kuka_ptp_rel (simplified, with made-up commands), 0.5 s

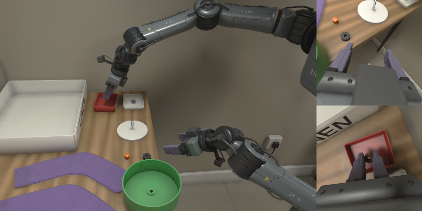R joints 94 30 -127 48 -48 9 -43, 730 -420 58, 39 -13 -91, -33 -94 0, 20. L joints 17 11 -36 105 -35 -48 36, 510 -84 57, 55 -62 -57, -75 -67 0, 75. Torso joints 308. Base. Camera 716 547 649, -18 -81 -56, -98 18 5

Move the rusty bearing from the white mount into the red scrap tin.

R: PTP_REL {A1 -4.23, A2 -1.66, A3 -0.05, A4 -4.14, A5 2.84, A6 0.45, A7 -0.39}
R: GRIP(0.0)
L: PTP_REL {A1 0.05, A2 -0.05, A3 -0.04, A4 -0.08, A5 0.07, A6 0.02, A7 -0.05}
L: GRIP(74.1)
